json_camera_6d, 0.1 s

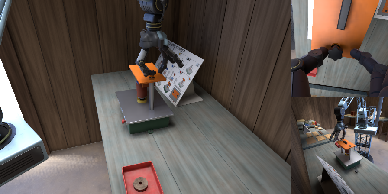R 36 -117 909, 1 86 52, 89 -25 38, 48, tips 0 -37 175, 30 123 159, 0 35 178, -30 124 157. Camera 663, -1 -86 -52
{"arm": {"position": [0.036, -0.117, 0.909], "rotation": [-0.456, -0.455, 0.765, 0.890, -0.246, 0.384], "gripper": 0.048, "thumb": [0.000, -0.037, 0.175], "index": [0.030, 0.123, 0.159], "middle": [0.000, 0.035, 0.178], "ring": [-0.030, 0.124, 0.157]}}

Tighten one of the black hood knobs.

{"arm": {"position": [0.039, -0.130, 0.929], "rotation": [-0.456, -0.455, 0.765, 0.890, -0.246, 0.384], "gripper": 0.048, "thumb": [0.000, -0.037, 0.175], "index": [0.030, 0.126, 0.155], "middle": [0.000, 0.035, 0.178], "ring": [-0.030, 0.124, 0.157]}}
